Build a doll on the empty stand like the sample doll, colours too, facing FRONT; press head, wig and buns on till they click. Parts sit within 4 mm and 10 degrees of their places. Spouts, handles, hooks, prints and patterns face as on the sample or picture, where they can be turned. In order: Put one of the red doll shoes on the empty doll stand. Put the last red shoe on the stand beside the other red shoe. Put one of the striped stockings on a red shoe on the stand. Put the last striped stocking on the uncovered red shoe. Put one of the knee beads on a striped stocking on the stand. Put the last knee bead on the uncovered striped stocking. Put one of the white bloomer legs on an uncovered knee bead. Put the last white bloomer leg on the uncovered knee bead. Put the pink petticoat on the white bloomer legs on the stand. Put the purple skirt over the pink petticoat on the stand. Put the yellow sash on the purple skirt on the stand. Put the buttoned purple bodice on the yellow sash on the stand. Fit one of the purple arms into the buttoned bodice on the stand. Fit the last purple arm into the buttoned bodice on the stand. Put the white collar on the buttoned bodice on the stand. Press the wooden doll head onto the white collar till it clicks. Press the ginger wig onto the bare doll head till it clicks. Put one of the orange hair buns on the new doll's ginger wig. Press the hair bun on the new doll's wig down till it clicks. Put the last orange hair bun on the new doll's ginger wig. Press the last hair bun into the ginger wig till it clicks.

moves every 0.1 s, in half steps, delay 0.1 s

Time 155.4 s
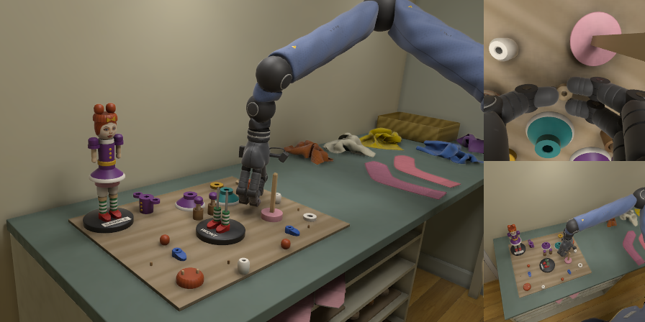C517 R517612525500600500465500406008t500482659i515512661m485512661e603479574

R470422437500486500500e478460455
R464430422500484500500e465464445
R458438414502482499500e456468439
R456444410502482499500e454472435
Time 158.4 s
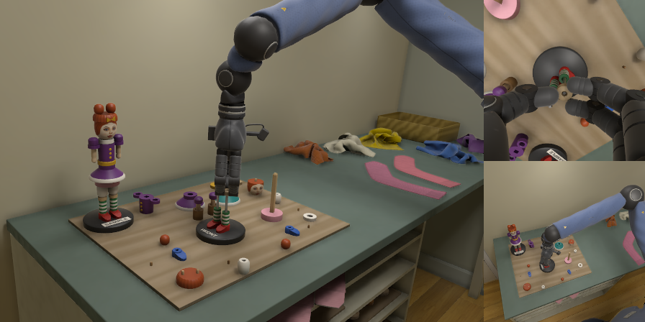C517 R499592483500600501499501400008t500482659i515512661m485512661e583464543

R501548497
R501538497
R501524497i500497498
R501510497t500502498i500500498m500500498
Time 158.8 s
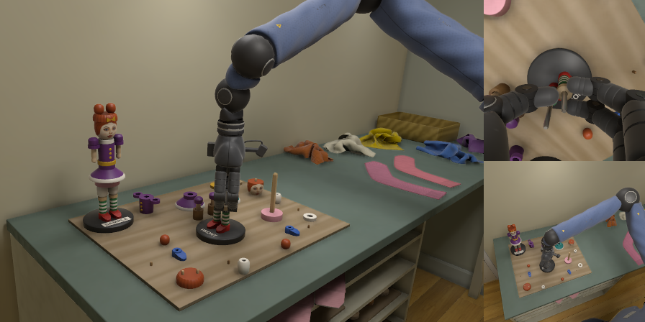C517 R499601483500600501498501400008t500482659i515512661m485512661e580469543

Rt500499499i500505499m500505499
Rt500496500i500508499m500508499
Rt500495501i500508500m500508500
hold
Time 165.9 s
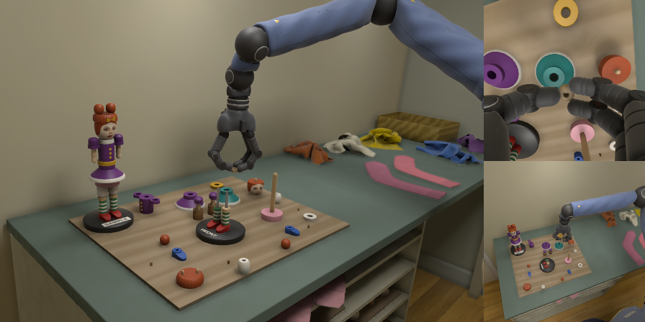C517 R502595537500600501589500545009t500484658i515514660m485515661e602475571

R486460403497462499500e469472455
R486464403498462501500
R489466404500462500500
R490466406500462500500
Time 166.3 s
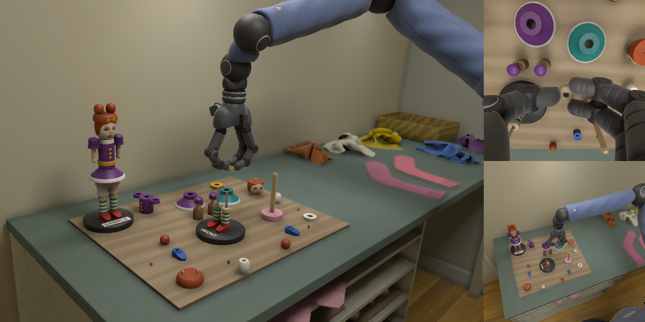C517 R499588517500600500574500567009t500484658i515514660m485515661e597467560

R487468405500464500500
R487470405500466500500
R487472412500468500500
R490480423498472501500e475484454
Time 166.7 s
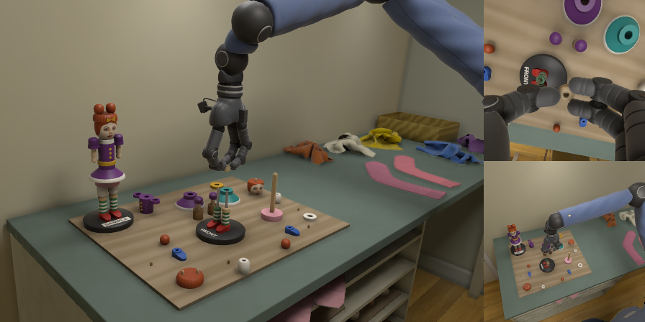C517 R496582498500600501554499584009t500484658i515514660m485515661e591462549

R495492443497472499500
R497504462500474500500t500502500m500496498
R499506483500484500500
hold
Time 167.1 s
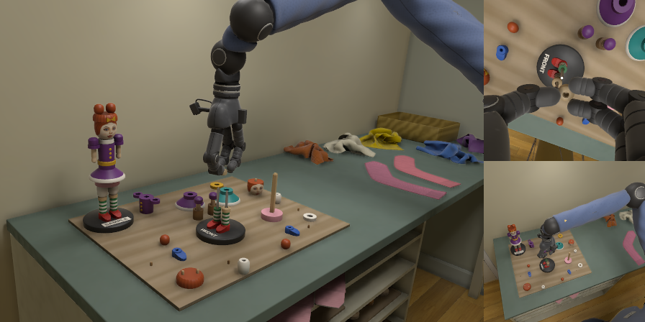C517 R495581488500600501537499593008t500484659i515514660m485515660e587459541

R501498497498498501500
hold
hold
R495512498491500504500
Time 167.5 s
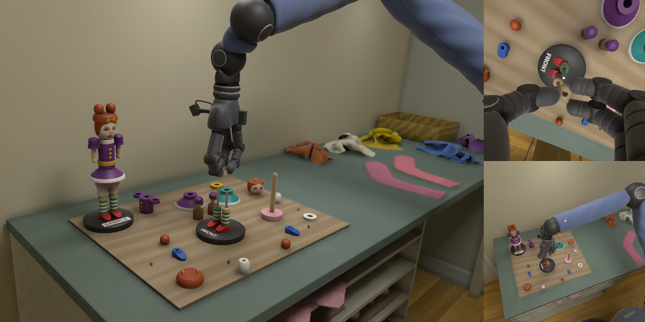C517 R495581487500600500535500594008t500483660i515514660m485514660e587459541

R491526500482500508500
R493532503482502508500
R498524501488500507500t500503498m500498499
R500512496m500499499
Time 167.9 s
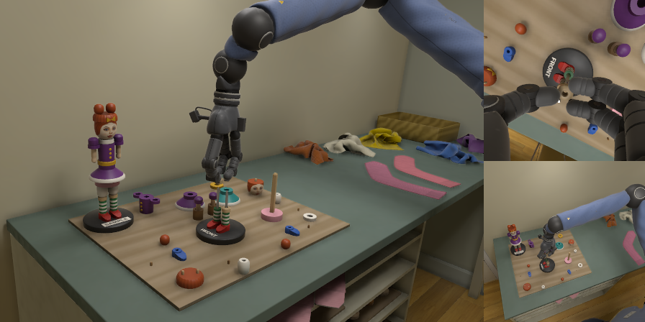C517 R493587488496599490536511593008t500483660i515514660m485513660e588465550

R500502496
hold
hold
hold
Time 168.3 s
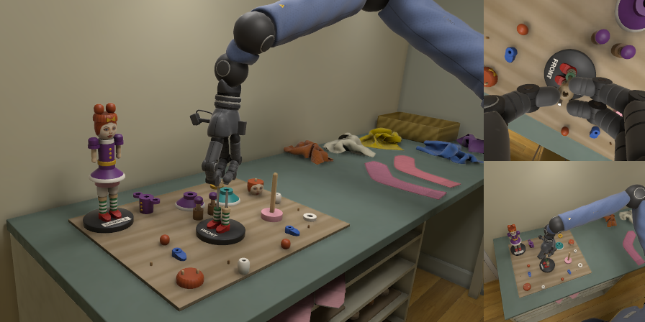C517 R493588487494599489535512593008t500483659i515514660m485514660e589467552

hold
R503500497
R503504497503500501500
R501508497
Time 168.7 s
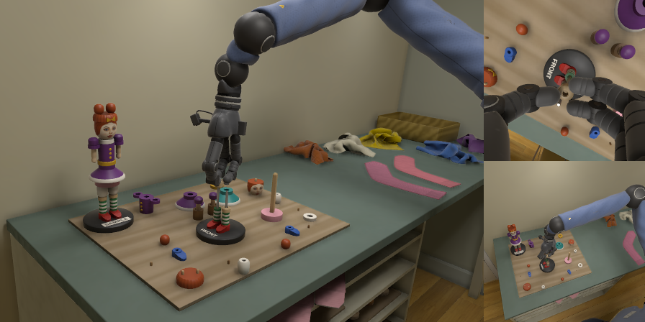C517 R493588487494599489535513593008t500483659i515514660m485514660e589467553

R501510497
R501520497
R501532497
R501544497
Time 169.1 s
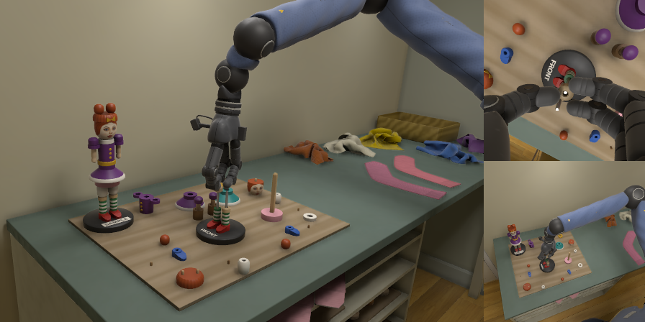C517 R493592487494599490535512593008t500483659i515514660m485514660e588469553

R501548497
R501540497
R501526497t500502498m500499500
R501510497t500501500i500499500
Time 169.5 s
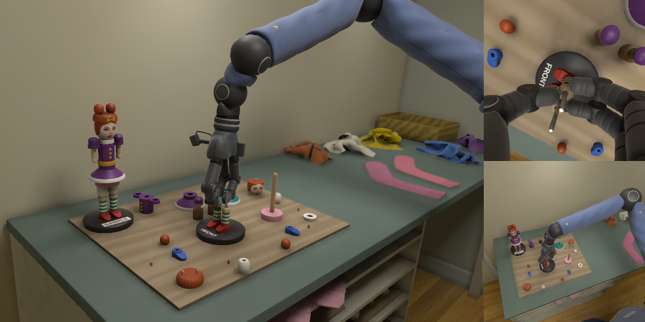C517 R493601487494599490535512593008t500483659i515514660m485514660e585474554

Rt500499500i500501500m500501500
Rt500498500i500503500m500502500
Rt500496500i500504500m500504500
Rt500494500i500506500m500506500
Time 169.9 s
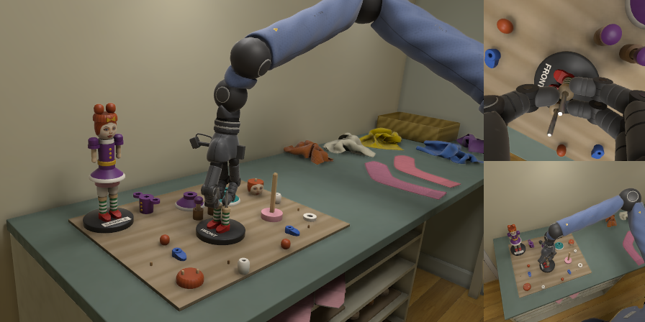C517 R493602487494599490535512593011t500482659i515516660m485515660e584475554

hold
Rt500498499
Rm500502500
hold
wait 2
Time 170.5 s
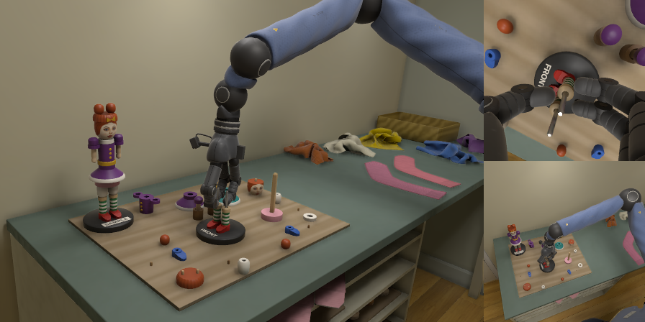C517 R493602487494599490535512593021t500478658i515521660m485521660e584475554

R501472497
R503444497t500497500i500503500m500503500e515470489
R506416489502502499500
R509408476502504499500
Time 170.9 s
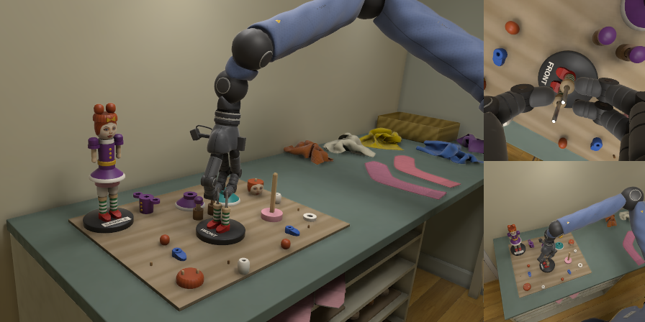C517 R493595487494599490535512593023t500476658i515522660m485522660e586472553

R518420446504512498500
R527450418505520496500
R532484403506526493500
R533512400506526493500
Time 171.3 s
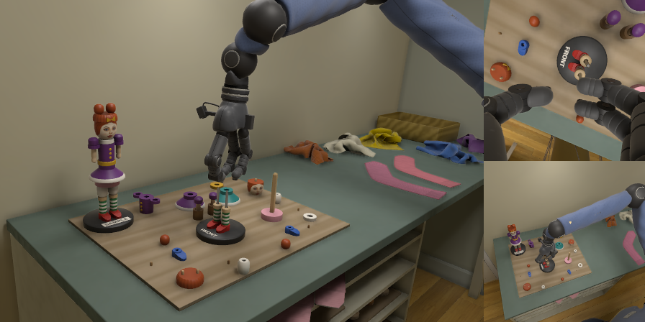C517 R498581475494600493545509589027t500475658i515524660m485524660e588463547

R533538405507520495500e451512447
R532556414505516496500e449522453
R529568422503514497500
R525574428503514497500
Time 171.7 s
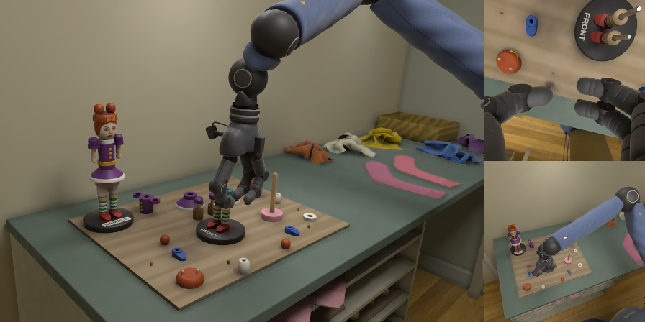C517 R504590457497600498558504582027t500475658i515524660m485524660e579464536

R521572438503512497500
R519564448501510497500
R513550464501508497500
R508536479501508497500
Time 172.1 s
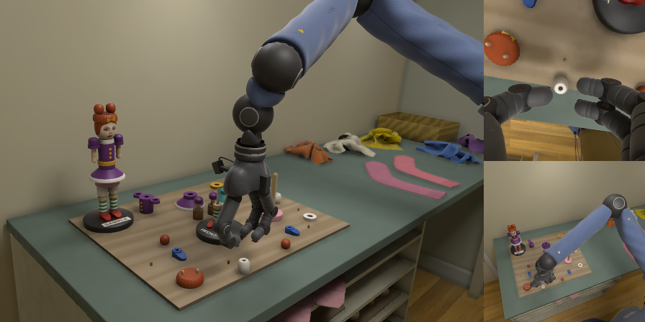C517 R509605445500600500564501577027t500475658i515524660m485524660e568473529

R502516490
hold
R501498497
hold
R501502497
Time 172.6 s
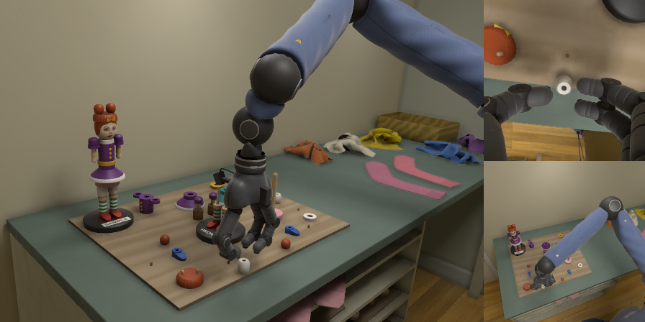C517 R509608443500600500566500575027t500475658i515524660m485524660e565477527

R502512495
R501526493
R499532494
R500530496e488518497
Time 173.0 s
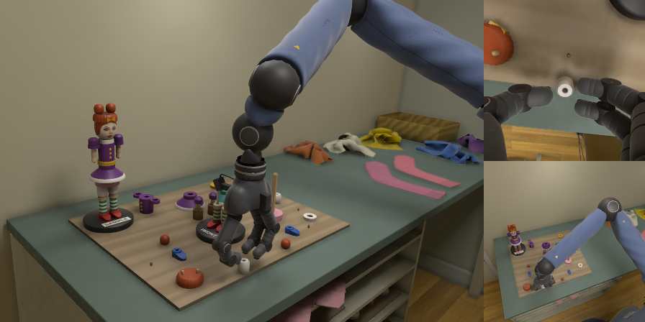C517 R509612443501600500566500575027t500475658i515524660m485524660e564479526

R501526497e491514500
R501518497
R501508497
hold
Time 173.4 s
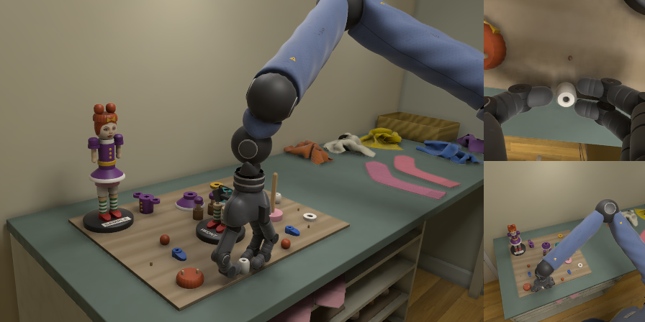C517 R509617443501600500566500575027t500475658i515524660m485524660e562481526

Rt500506500i500495500m500496500
Rm500495500
Rt500506500i500495500m500495500
Ri500495500m500495500
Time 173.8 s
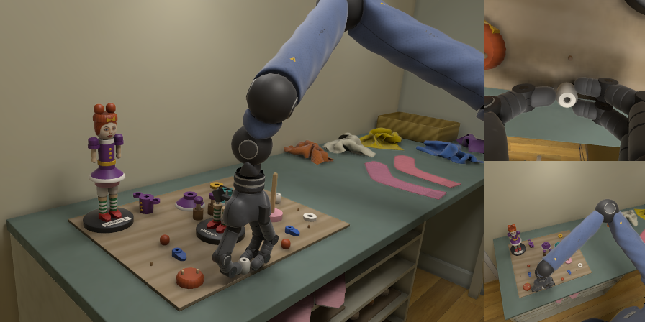C517 R509617443500600500566500575018t500480658i515520660m485520660e562482526

Rt500498500i500499500m500499500
Rt500499499i500498499m500499499
Rt500502498i500498498m500498499
Rt500504498i500497498m500498499
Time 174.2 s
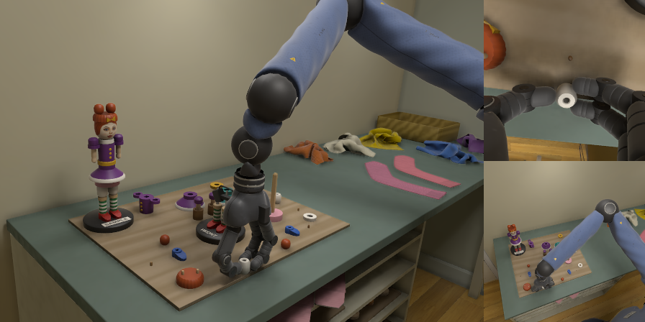C517 R509617443500600500566500575017t500479658i515518660m485519660e562482526

Rm500498499
Rt500504499i500496499m500497499
hold
hold
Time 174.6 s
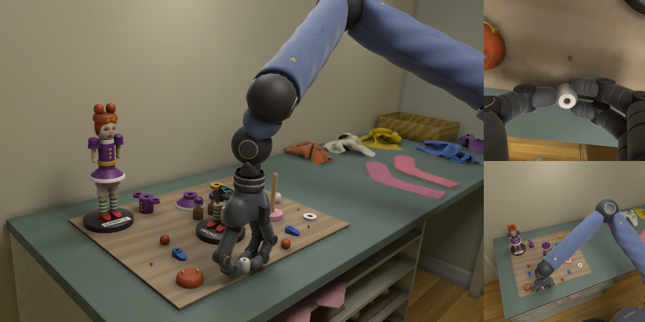C517 R509617443500600500566500575015t500481658i515517660m485518660e562482526

R502484499m500496499
R499466503500502500500t500504498
R495448519500504500500
R492438536500506500500
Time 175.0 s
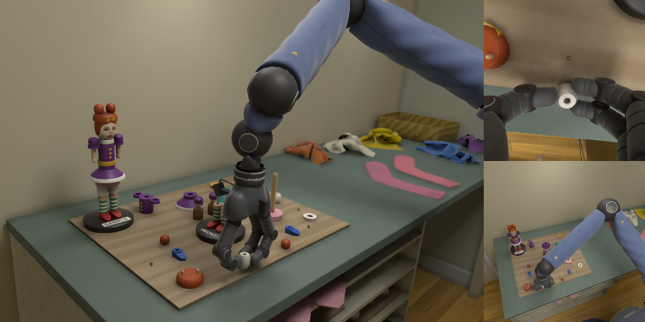C517 R509613443500600500567500574014t500481658i515517660m485518660e563480526

R489430555500508500500
R486428567500508500500
R484432573500506500500e547464536
R484434573502508499500
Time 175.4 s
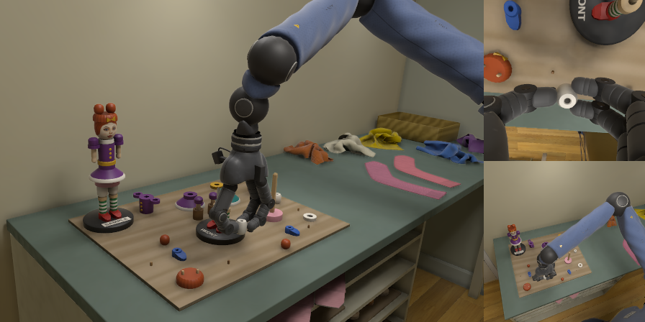C517 R506599456500600499571501571014t500481658i515517660m485518660e571473534

R485438574502508499500
R483440575500510500500
R484452573500508500500
R486462563502506499500
